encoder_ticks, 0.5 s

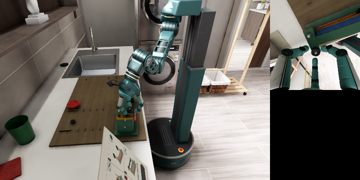R joints -63 63 64 -18 -91 -158, 389 529 178, 0 -1 -100, -82 -57 0, 40, tips 0 -29 153, 24 14 153, -25 14 152. Torso joints 671. Base. Camera 410 1110 672, -6 -83 -56, -100 9 -2
1333,2770,2778,1848,1011,246,40,0,-29,153,24,14,153,-25,14,152,671,0,0,2048

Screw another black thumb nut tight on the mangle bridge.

1353,2756,2808,1937,1026,127,40,0,-28,153,24,14,153,-25,14,152,671,0,0,2048
